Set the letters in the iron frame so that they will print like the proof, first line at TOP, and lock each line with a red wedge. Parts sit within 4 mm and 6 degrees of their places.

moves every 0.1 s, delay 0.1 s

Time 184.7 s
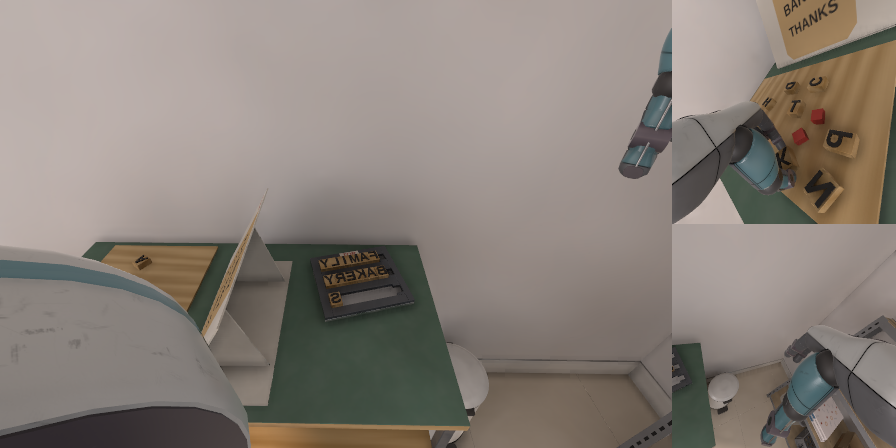C537 R585534326500600500574500568119t521486652i530630654m506630655e638526231 L333664352491599510436502424021t522471653i522412655m508446592e375628236

Lt500490498i501510498m500500499
Lt502478494i503521494m500500496
L500496500t503471492i505527492e501502502
L500488500500501500500t503474493i504525493m500500496
L506474502500503500500t503474493i504526493m500500496
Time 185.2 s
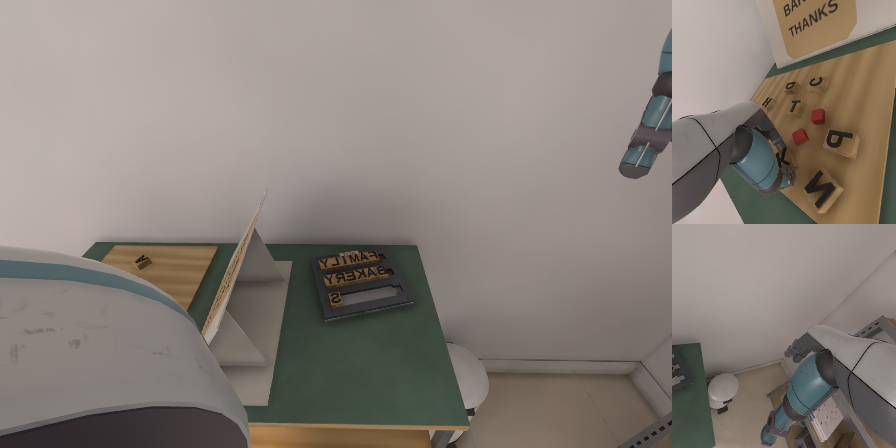C537 R585534326500600500574500568119t521486652i530630654m506630655e638526231 L333663352491599510436502424018t521469653i523414654m508446589e375628236

L516460504500507500500t503475493i503525493m500500496
L529452507500512501500t502476494i503523494m500500496
L541451509499516501500t502479494i502521494m500500496
L550452511499518501500t502480495i502519495m500500496
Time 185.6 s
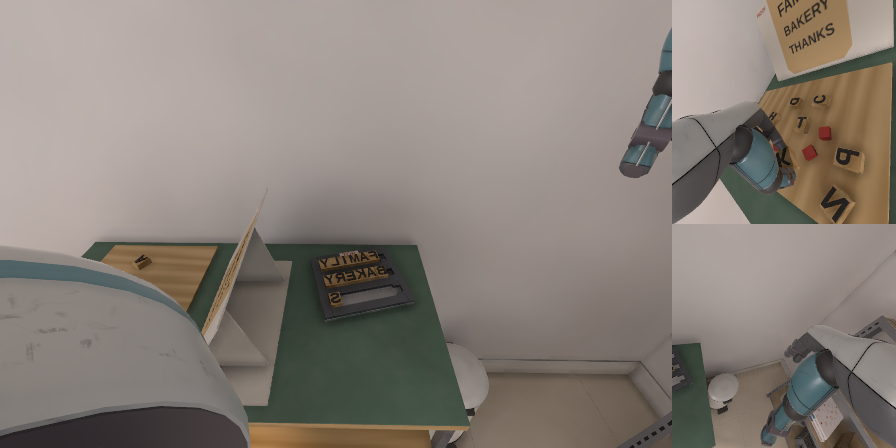C537 R585534326500600500574500568119t521486652i530630654m506630655e638526231 L339649354492599511429502430018t521469653i523415654m508446584e371624237

L554454512499519501500t502482496i503518496e486487519
L555454513498519502500t502483496i502517496m500499498e485486525
L554454513498519502500t502484496i502516496
L554454513497518502500t502485496i502515496m500498499
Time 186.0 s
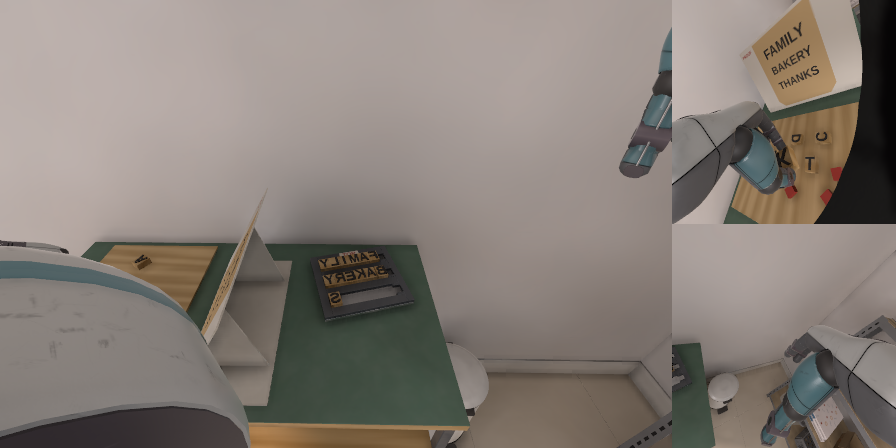C537 R585534326500600500574500567119t521486652i530630654m506630655e638526231 L360630358491599512414498450018t521469653i522414655m508446580e365618244

L554454512497518502500t502485497
L555453513497519502500i502514497
L554453513497519502500t501483496i502516496
L555454513497519501500
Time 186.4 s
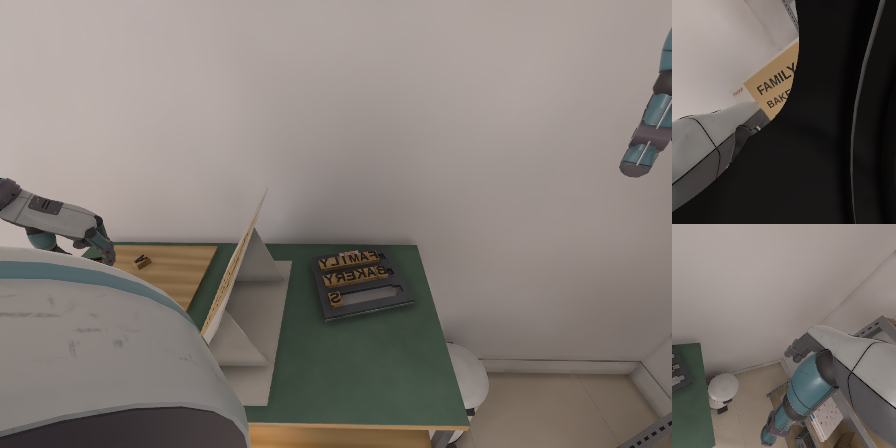C537 R585534326500600500574500568119t521486652i530630654m506630655e638525232 L381612363490599511404493473020t522469653i522414654m508444579e358609258

L555455513497518501500
L557458513497518501500t502483496
L560463514497518500500
L563470513497519499500
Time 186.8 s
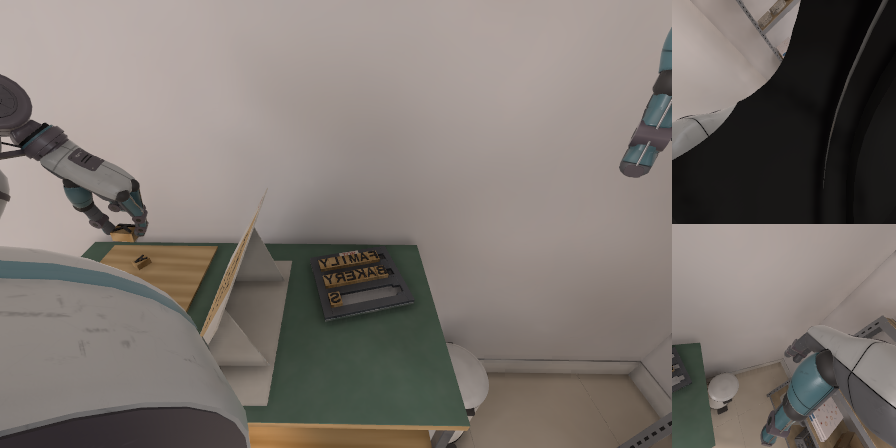C537 R585534326500600500574500568119t521486652i530630654m506630655e638525231 L403594368489599509401490498019t521469653i522414654m508444579e354598280

L566476513497518499500
L568483513497518499500e511470557
L570490513497518499500e513470554
L570497512498518498500e516470551
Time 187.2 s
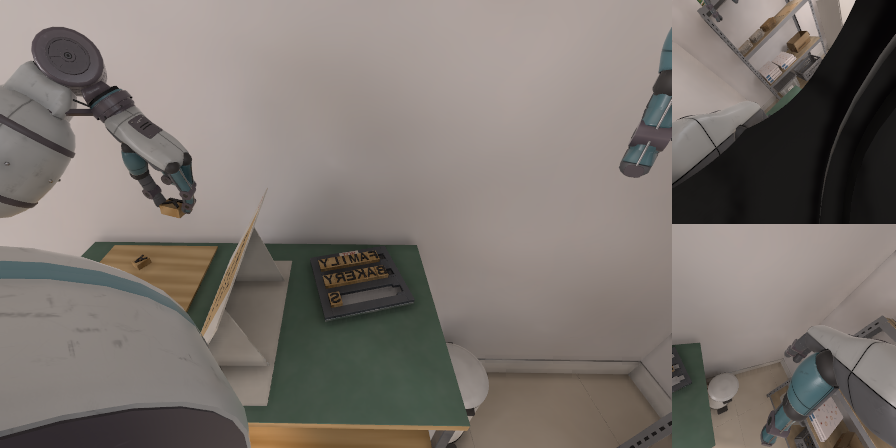C537 R585534326500600500574500567119t521486652i530630654m506630655e638525231 L429584374492599508403490524019t522469653i522414654m508444579e357587304

L571501512498518498500e520468552
L570507512498518498500e522465550
L569515512498518498500e525464548
L564526510498518497500e524466541
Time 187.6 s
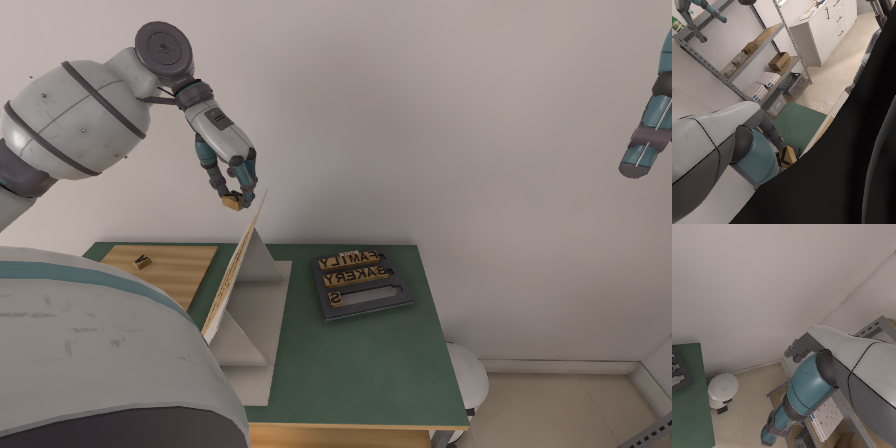C537 R585534326500600500574500567119t521486652i530630654m506630655e638526231 L458584378494600505412492548019t522469653i522414654m508444579e364573325

L558538508498518497500e524468536
L550550505499518496500e524473531
L542556504500518495500e525475528
L535563503500518494500
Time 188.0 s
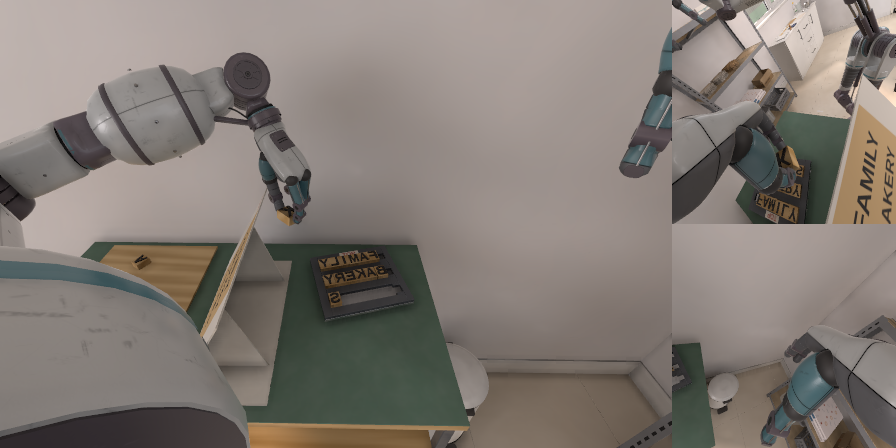C537 R585534326500600500574500567119t521486652i530630654m506630655e638525231 L481598381498600503427496568019t522469653i522414654m508444579e374559342

L533564502501518493500
L532565502501518493500
L532564502502518494500
L531564503502518495500e551479533
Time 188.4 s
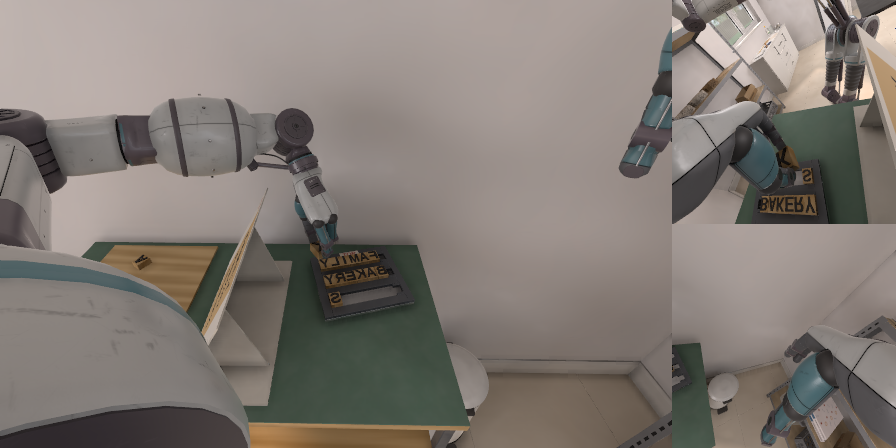C537 R585534326500600500574500568119t521486652i530630654m506630655e638526231 L496623382506600502447501585019t522469653i522414654m508444579e387549353

L531563502502517496500
L527560501501515497500
L521552501501512498500e553492524
L512539501501508498500e539496516
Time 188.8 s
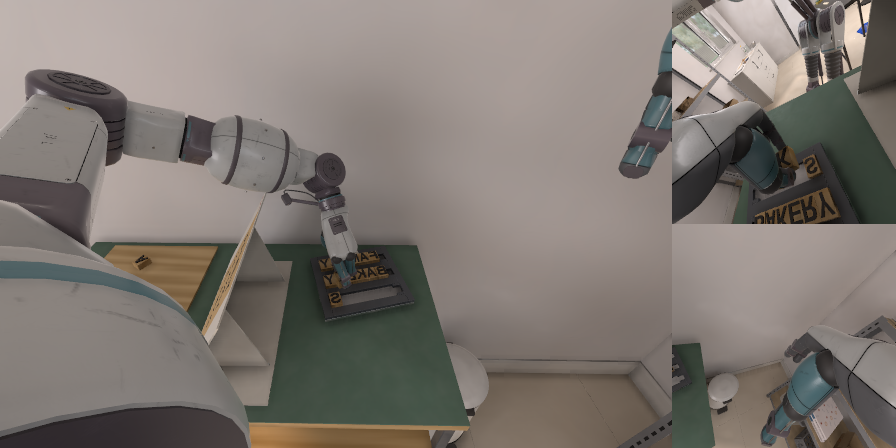C537 R585534326500600500574500568119t521486652i530630654m506630655e638526231 L508648382511599501468503595019t522469653i522414654m508444579e409542367

L505525501501505499500
L500515500
hold
hold
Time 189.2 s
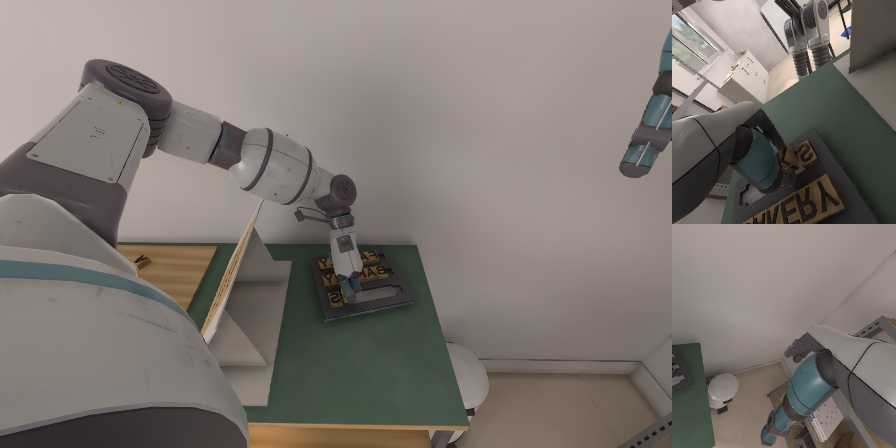C537 R585534326500600500574500567119t521486652i530630654m506630655e638525231 L511659382512599500476503597019t522469653i522414654m508444579e421541372

hold
hold
L499502501501499500500
L497505501t502485497i502514497
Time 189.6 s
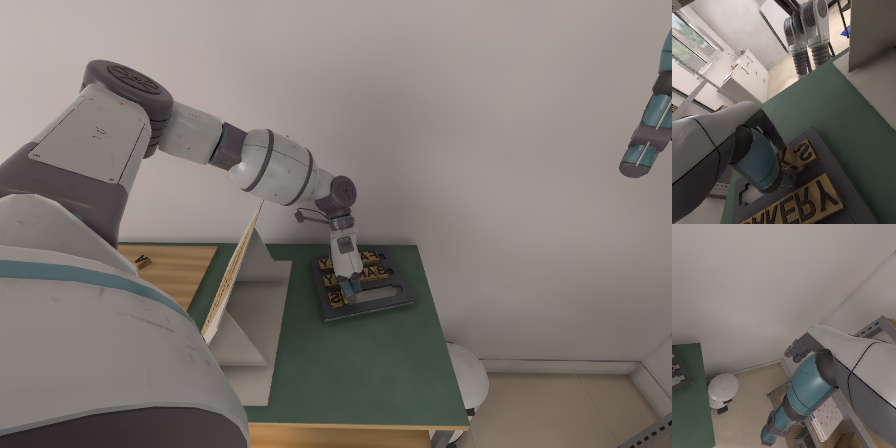C537 R585534326500600500574500568119t521486652i530630654m506630655e638526231 L511660383512599500476503597019t522469653i522414654m508444579e421542372

L496505500t502489498i502511498
L497504500t501492499i501507499
L498503500t500497500i500503500
L498502500t499500500i499500500
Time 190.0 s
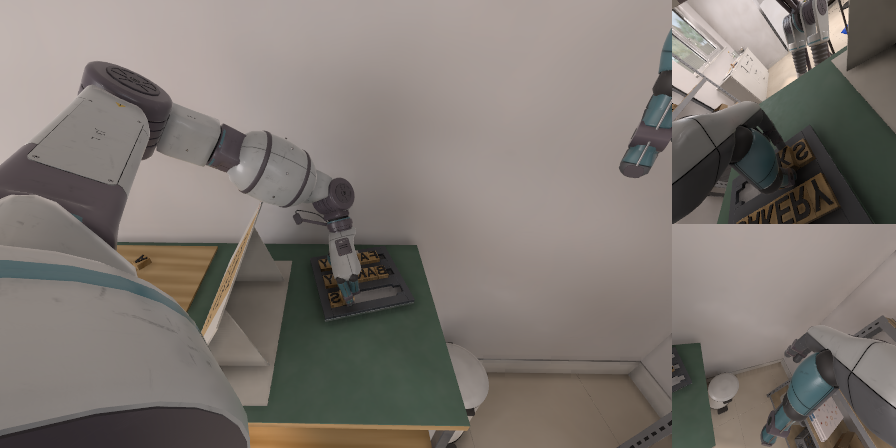C537 R585534326500600500574500568119t521486652i530630654m506630655e638526231 L510661383512599501475502597020t522469653i523414655m508444579e420542372

hold
Lt500501499i500500499
Li500500499
Lt501503500i500498500
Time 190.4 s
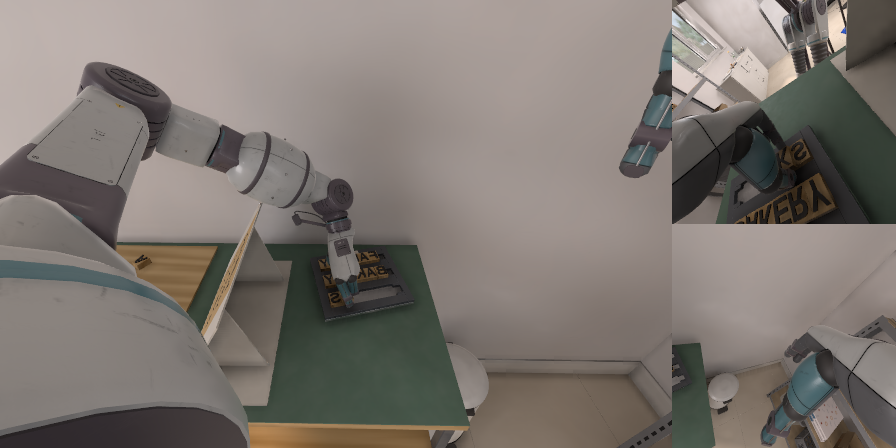C537 R585534326500600500574500568119t521486652i530630654m506630655e638526231 L510662383512599501475502597022t521471653i522412655m508444579e420542371

Lt500504500i499496500
hold
Li500499500
Lt500501500m500501506
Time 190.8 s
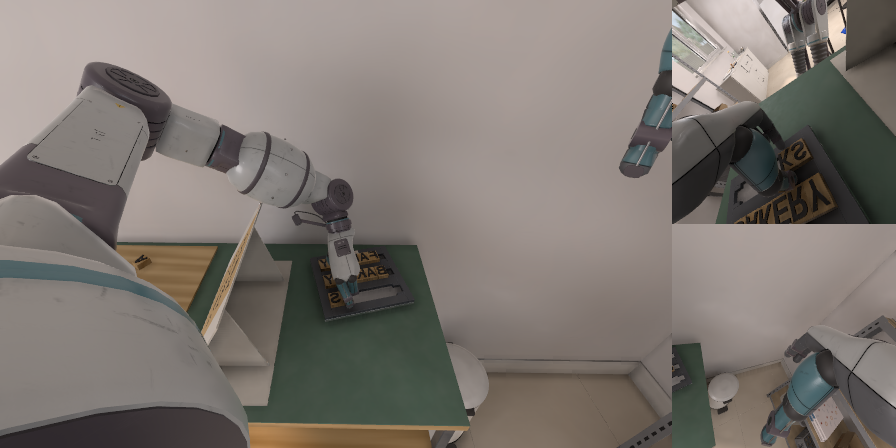C537 R585534326500600500574500568119t521486652i530630654m506630655e638526231 L510662383512599501475502597028t521474653i522409654m508444579e420542371

Lm500502509
Lm500502509
L500497500500499500500m500500507
L500489499i500499500m500500503
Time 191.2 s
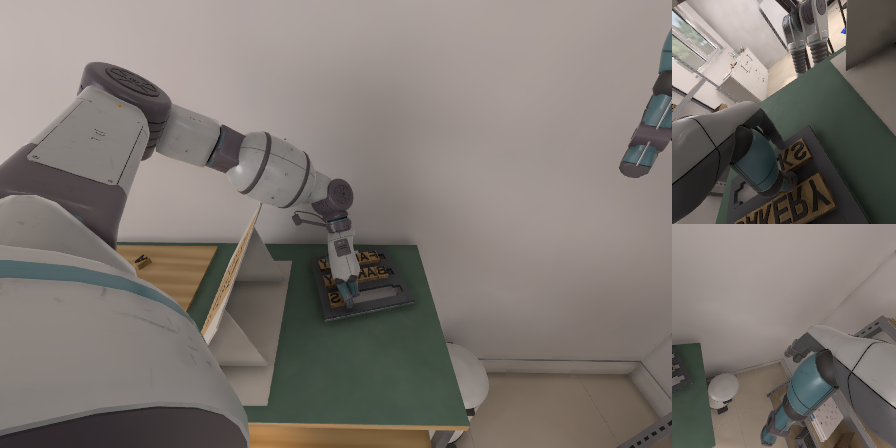C537 R585534326500600500574500568119t521486652i530630654m506630655e638526231 L510662383512599501475502597027t521475653i522409654m508446588e420542371

L498476498500499500500m500500503
L493458496499497500500m500500502
L487444494497495501500
L482436492494494502500
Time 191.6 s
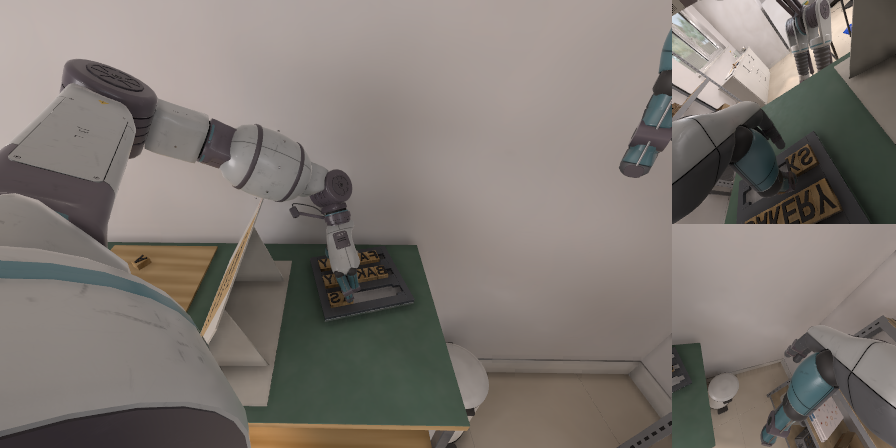C537 R585534326500600500574500568119t521486652i530630654m506630655e638525231 L509653382512599501473502596028t521475653i522408654m508446592e413540369

L479433491490493503500
L478432491487493504500
L479432492484493505500
L479432492483493506500
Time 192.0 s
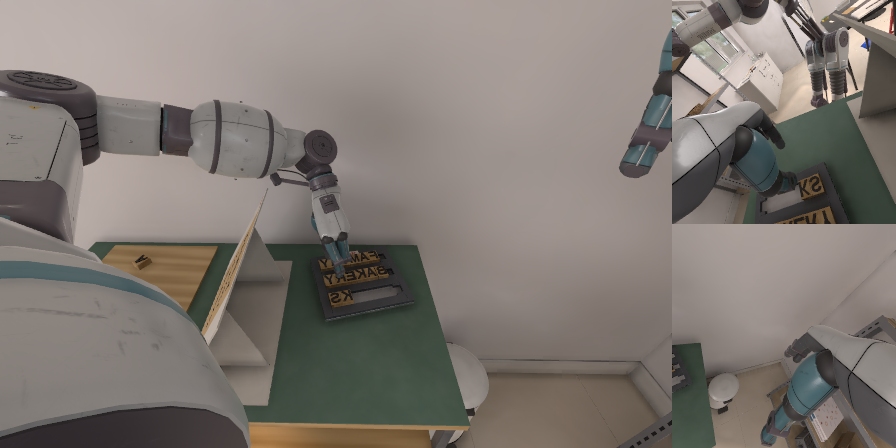C537 R585534326500600500574500568119t521486652i530630654m506630655e638526232 L501626379510599492464511593028t521475653i522408654m509446592e397542361

L476433492483493506500
L471435490486493506500
L462441489489494505500
L451451487492494505500e468534473
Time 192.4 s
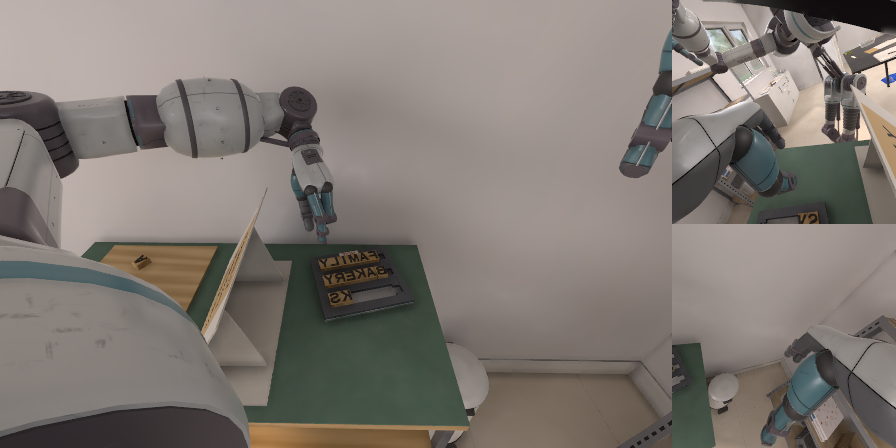C537 R585534326500600500574500568119t521486652i530630654m506630655e638526231 L491599374505596473453526584028t521475653i522408654m509446592e388547354

L441464486494494505500e465541466
L433478486497493505500e466546461
L435490488498494504500
L446496490499495503500
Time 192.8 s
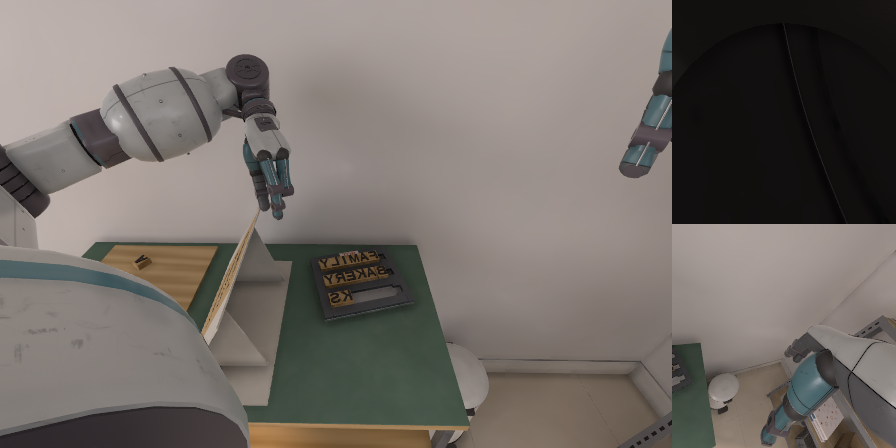C537 R585534326500600500574500568119t521486652i530630654m506630655e638526231 L470583369502594467444529578028t521475653i522408654m509446592e375563341

L457500492498497503500
L462502493499497504500e486514477
L463503494499497504500e481499475
L464504493499497503500e477486473
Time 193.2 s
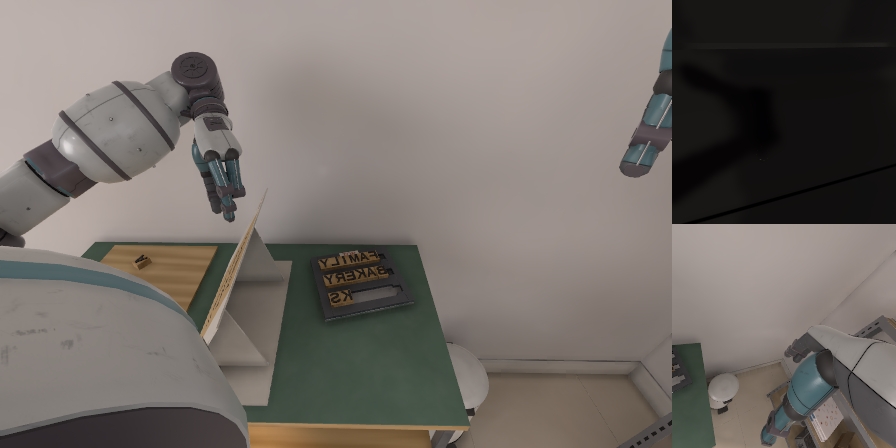C537 R585534326500600500574500568119t521486652i530630654m506630655e638526231 L450583365502594466438528574028t521475653i522408654m509446592e367576329

L464507492499497502500e477480473
L464507493500497502500e477480471
L458512492501497503500e476481467
L449519489501495503500e474482456
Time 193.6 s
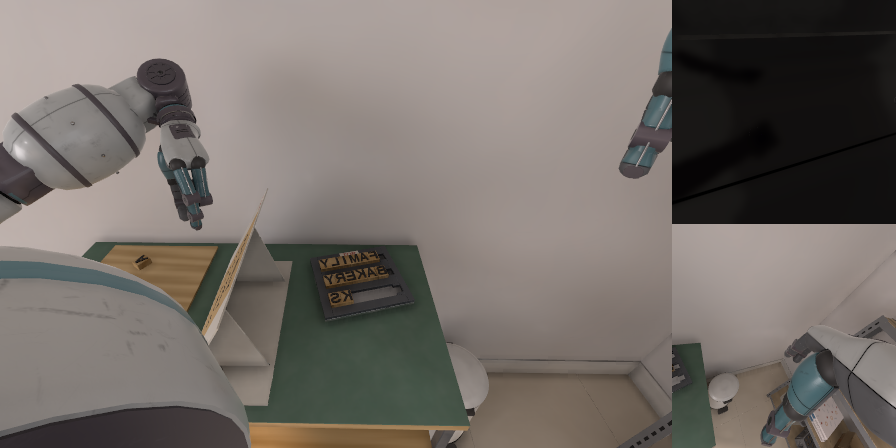C537 R585534326500600500574500568119t521486652i530630654m506630655e638526231 L436585362501594465434527571028t521475653i522408654m509446592e358570317

L441527485502494503500e474486449
L438533483504493503500e477495445
L440536483506494503500e482503447
L441540484507493503500e486510447
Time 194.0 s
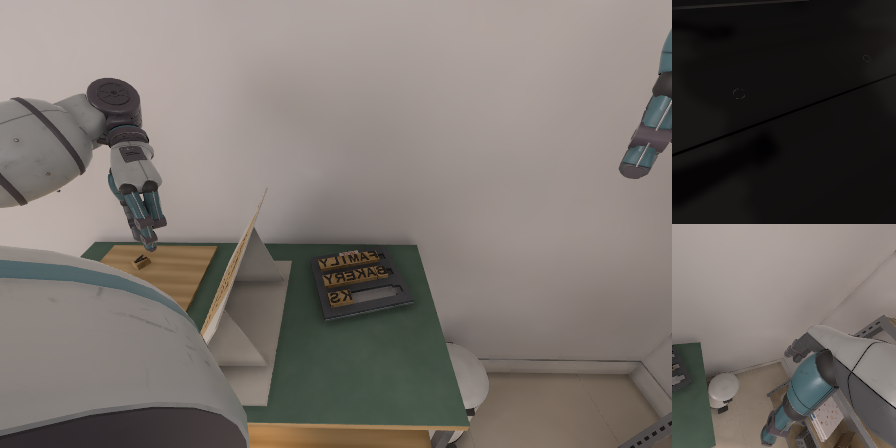C537 R585534326500600500574500568119t521486652i530630654m506630655e638525231 L414595356500595468428522566028t521475653i522408654m509446592e348565298

L442541484507493502500e490515449
L443541484508493501500e493517449
L443541483509493501500e495515449
L442541482509493502500
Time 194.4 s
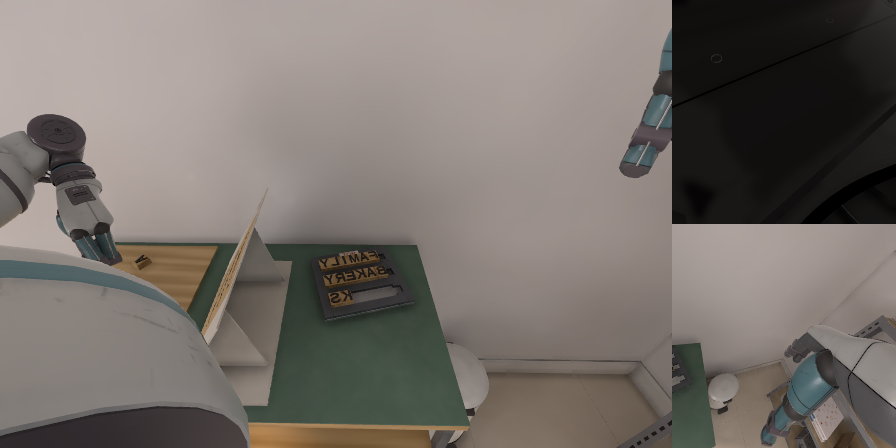C537 R585534326500600500574500568119t521486652i530630654m506630655e638525231 L390611350501597477421515560028t521475653i522408654m509446592e344570276

L442541482509493501500
L442541483509493501500
L443542484508493501500e504516465
L443541485507493501500e504511470
